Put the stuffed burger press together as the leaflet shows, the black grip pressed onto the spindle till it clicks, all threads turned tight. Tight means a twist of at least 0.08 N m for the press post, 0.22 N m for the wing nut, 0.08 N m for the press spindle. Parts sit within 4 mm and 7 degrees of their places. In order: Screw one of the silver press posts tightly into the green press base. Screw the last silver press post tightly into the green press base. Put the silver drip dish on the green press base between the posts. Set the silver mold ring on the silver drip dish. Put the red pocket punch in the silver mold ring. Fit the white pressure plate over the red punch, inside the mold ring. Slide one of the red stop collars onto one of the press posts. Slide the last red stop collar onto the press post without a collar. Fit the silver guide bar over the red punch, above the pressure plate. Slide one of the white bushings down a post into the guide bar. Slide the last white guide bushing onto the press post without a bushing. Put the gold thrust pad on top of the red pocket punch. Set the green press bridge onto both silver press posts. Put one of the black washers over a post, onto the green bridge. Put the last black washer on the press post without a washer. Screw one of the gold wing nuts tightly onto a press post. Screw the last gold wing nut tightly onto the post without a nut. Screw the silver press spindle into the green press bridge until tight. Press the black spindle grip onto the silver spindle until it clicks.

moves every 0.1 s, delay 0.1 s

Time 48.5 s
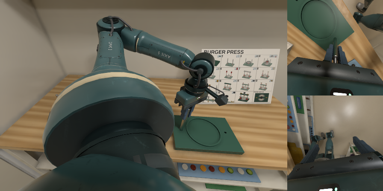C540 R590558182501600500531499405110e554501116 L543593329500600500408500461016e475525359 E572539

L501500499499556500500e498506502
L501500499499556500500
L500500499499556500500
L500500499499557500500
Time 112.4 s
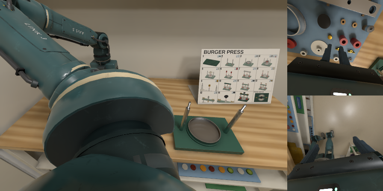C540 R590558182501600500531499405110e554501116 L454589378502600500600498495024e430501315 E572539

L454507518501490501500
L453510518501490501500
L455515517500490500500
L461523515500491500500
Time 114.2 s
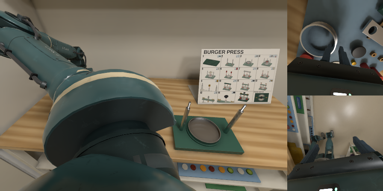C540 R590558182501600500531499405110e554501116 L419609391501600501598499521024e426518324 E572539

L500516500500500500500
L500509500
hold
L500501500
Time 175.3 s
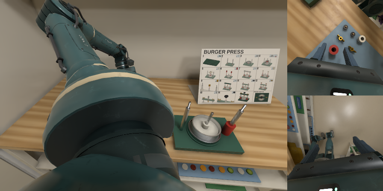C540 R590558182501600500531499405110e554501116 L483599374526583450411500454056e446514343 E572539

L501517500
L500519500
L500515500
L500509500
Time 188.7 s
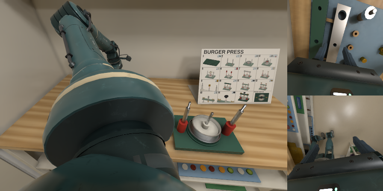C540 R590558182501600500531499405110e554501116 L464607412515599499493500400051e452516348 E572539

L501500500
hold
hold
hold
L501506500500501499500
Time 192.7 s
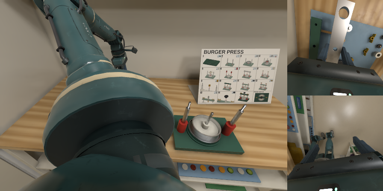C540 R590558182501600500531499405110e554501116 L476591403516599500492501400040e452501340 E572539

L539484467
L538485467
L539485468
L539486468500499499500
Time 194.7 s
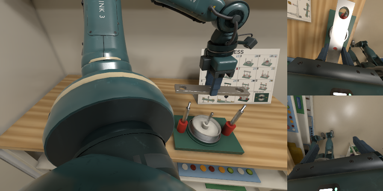C540 R590558182501600500531499405110e554501116 L561564332515599499493500400040e481488340 E572539

L509514494e512508507
L502508499
L500502500
hold
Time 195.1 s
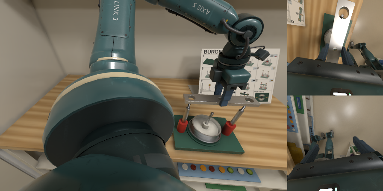C540 R590558182501600500531499405110e554501116 L567570328516599499493500400040e489490343 E572539

hold
hold
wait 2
L500506500
L499513500
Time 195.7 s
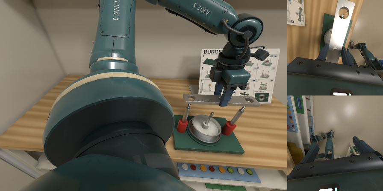C540 R590558182501600500531499405110e554501116 L567570328516599499493500400040e489490343 E572539

L499516501
L500515500
L500514500
L500514500
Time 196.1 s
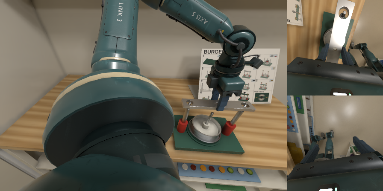C540 R590558182501600500531499405110e554501116 L567576328516599499493500400040e491491344 E572539

L499515500
L500514500
L500509500
L500504500
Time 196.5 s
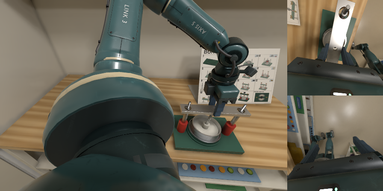C540 R590558182501600500531499405110e554501116 L567583328516599499493500400040e494492345 E572539

L500502499
L500502500
L500501500
L500501500
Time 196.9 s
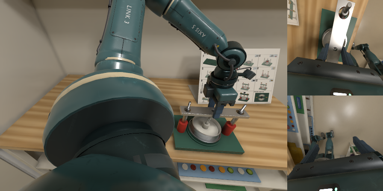C540 R590558182501600500531499405110e554501116 L567585328516599499493500400040e495493345 E572539

hold
hold
hold
L499506500
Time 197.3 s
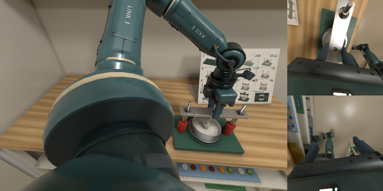C540 R590558182501600500531499405110e554501116 L567586328516599499493500400040e496493345 E572539

L499512499
L500514499
L500514500e506508506
L500514500e504513510
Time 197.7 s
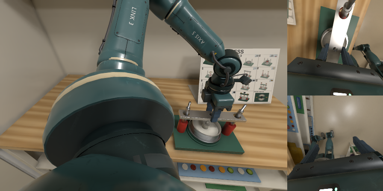C540 R590558182501600500531499405110e554501116 L567591328516599499493500400040e498494345 E572539

L499514500e504511507
L500514500
L500513499
L500509500
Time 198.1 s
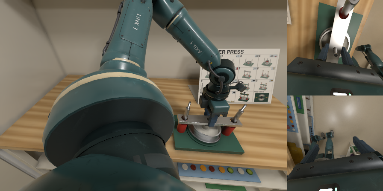C540 R590558182501600500531499405110e554501116 L567598328516599499493500400040e501498348 E572539

L500504500
hold
L500500500500499499500
hold
hold
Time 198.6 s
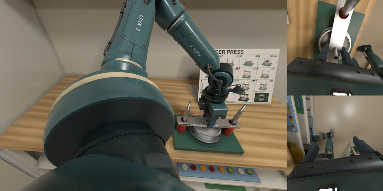C540 R590558182501600500531499405110e554501116 L567600328515599499494500400040e503499348 E572539

L500500499500500499512
hold
L500500500
L500500501500500500500
hold
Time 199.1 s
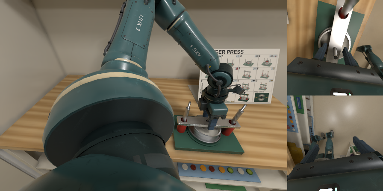C540 R590558182501600500531499405110e554501116 L567600328516599499494500400052e503499348 E572539

hold
hold
hold
L500490499
L500479499
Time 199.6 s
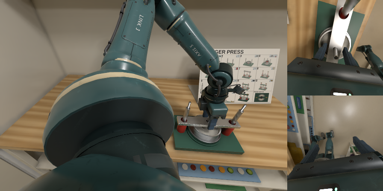C540 R590558182501600500531499405110e554501116 L566599328516599499494500400052e502499348 E572539

L500469500
L500461500
L500458500
L500457500500500500503
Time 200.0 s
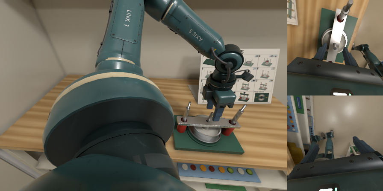C540 R590558182501600500531499405110e554501116 L567584328516599499493500400052e495496347 E572539

L497456501
L491457504500501499500
L477470513500503498500
L463486522499504496500e445538516
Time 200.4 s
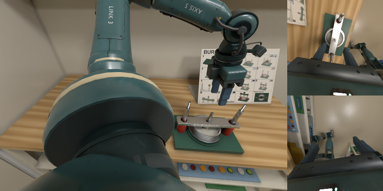C540 R590558182501600500531499405110e554501116 L563566329518598499492500400055e484493346 E572539

L462500525499504496500e446546515
L467509525500504497500e456528501
L469513525500504497500e460503485
L466515528500503497500e460496478
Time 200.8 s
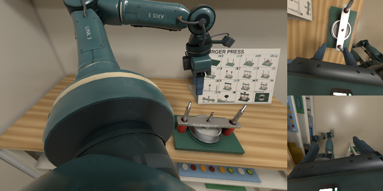C540 R590558182501600500531499405110e554501116 L548566339524597496486499401055e462508349 E572539

L463517532500503496500e462499477
L462519533500504496500
L462519533500504496500
L462518532499504496500
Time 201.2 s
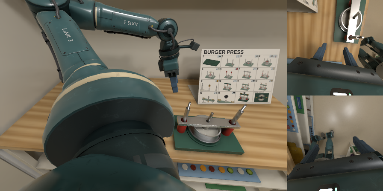C540 R590558182501600500531499405110e554501116 L532574353531595494481500402055e445508340 E572539

L460518530499504496500
L458518528499504496500
L456517525499504496500
L455515520499505496500
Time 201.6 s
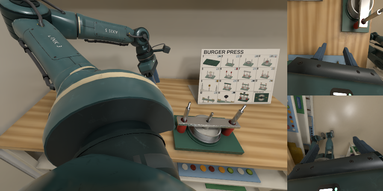C540 R590558182501600500531499405110e554501116 L514581366537592490475499403055e435512332 E572539

L452514516499505495500
L451512510499505495500
L450511504499505496500
L449509499498505496500
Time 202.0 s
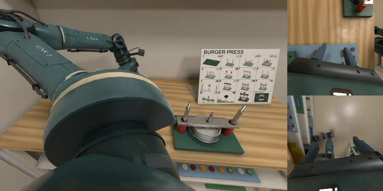C540 R590558182501600500531499405110e554501116 L492587372544589485468500405055e426518324 E572539

L448506493498505495500
L448505488498505495500
L454504485498505496500e499482484
L464502486498504497500e516453498
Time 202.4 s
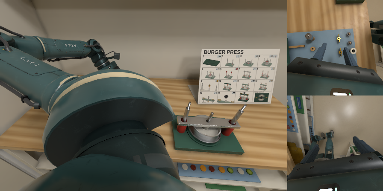C540 R590558182501600500531499405110e554501116 L470590368550584479461500408055e419523313 E572539

L473500489499503498500e522453506
L475501490499502499500e519467506
L471501488499502498500e514479504
L462500483498504497500e510486503
